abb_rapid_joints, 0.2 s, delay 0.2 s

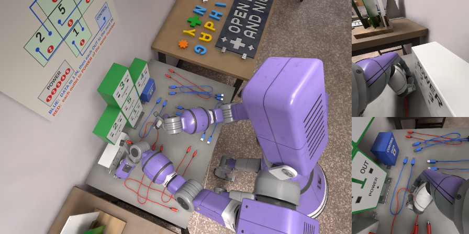R joints 47 12 -34 100 -3 -102 149, 538 -110 64, 59 32 -74, -16 -85 -50, 0, tips 18 36 106, 19 57 107, 6 43 75, -10 40 66. L joints 66 -2 -35 49 -24 -80 126, 652 144 6, 44 -4 -90, -10 -100 0, 0, tips 18 -36 107, 19 -58 108, 6 -43 75, -10 -40 66. Torso joints 442. Base. Camera 329 189 1094, 11 -34 -93, -96 -29 -1
T_ROB_R: MoveAbsJ [47.1,11.5,-33.7,100.5,-3.1,-101.7,148.6], vmax, fine, tool0;
T_ROB_R: g_MoveTo 0.0;
T_ROB_R: Set_thumb [17.6,36.3,106.2];
T_ROB_R: Set_index [18.6,57.4,107.4];
T_ROB_R: Set_middle [6.4,43.1,74.6];
T_ROB_R: Set_ring [-10.0,40.1,66.0];
T_ROB_L: MoveAbsJ [65.6,-1.6,-34.6,48.6,-23.7,-79.8,126.2], vmax, fine, tool0;
T_ROB_L: g_MoveTo 0.0;
T_ROB_L: Set_thumb [17.6,-35.8,106.7];
T_ROB_L: Set_index [18.9,-58.0,108.1];
T_ROB_L: Set_middle [6.4,-43.4,74.6];
T_ROB_L: Set_ring [-10.0,-40.2,66.3];
Set_torso [442.1];
Set_base [0.0,0.0,0.0];

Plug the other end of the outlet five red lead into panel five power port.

T_ROB_R: MoveAbsJ [47.2,11.5,-33.6,100.5,-3.1,-101.8,148.5], vmax, fine, tool0;
T_ROB_R: g_MoveTo 0.1;
T_ROB_R: Set_thumb [17.6,36.2,105.9];
T_ROB_R: Set_index [18.5,57.7,107.5];
T_ROB_R: Set_ring [-9.8,40.1,66.6];
T_ROB_L: MoveAbsJ [63.4,0.6,-37.7,52.1,-21.7,-81.0,128.0], vmax, fine, tool0;
T_ROB_L: g_MoveTo 0.1;
T_ROB_L: Set_thumb [17.7,-35.8,106.8];
T_ROB_L: Set_index [18.9,-58.2,108.2];
T_ROB_L: Set_middle [6.3,-43.4,74.6];
T_ROB_L: Set_ring [-10.0,-40.2,66.4];
Set_base [-0.1,0.2,0.0];
